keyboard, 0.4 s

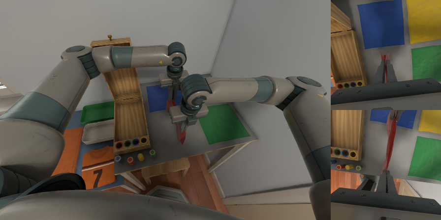R 80 499 280, -1 100 9, 97 -1 23, 2. L 36 499 467, -2 100 8, 97 0 22, 8. Base. Head 10 52. Camera 676, 0 79 61, 100 0 0

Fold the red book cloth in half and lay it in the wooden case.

R> a5 r1 w2 j1 x1 L> a6 r1 w2 x1
